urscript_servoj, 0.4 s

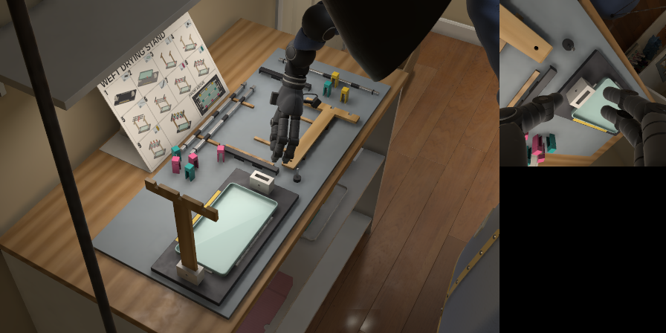R joints 122 58 -124 117 -53 24 31, 684 -246 131, 2 44 -90, -54 76 37, 56, tips 0 -40 176, 15 39 178, -15 39 178. Torso joints 626. Base. Camera 248 908 1318, 29 -64 -71, -91 -41 0
servoj([2.1322, 1.0041, -2.1566, 2.0426, -0.9248, 0.4272, 0.5463])
rq_move(161)
set_thumb([0.000, -0.040, 0.176])
set_index([0.015, 0.039, 0.178])
set_middle([-0.015, 0.039, 0.178])
set_torso([0.626])
set_base([0.000, 0.000, 0.0000])

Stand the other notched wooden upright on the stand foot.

servoj([2.1607, 0.9940, -2.1994, 2.0372, -1.1271, 0.3382, 0.0247])
set_torso([0.628])
set_base([0.000, 0.000, 0.0001])
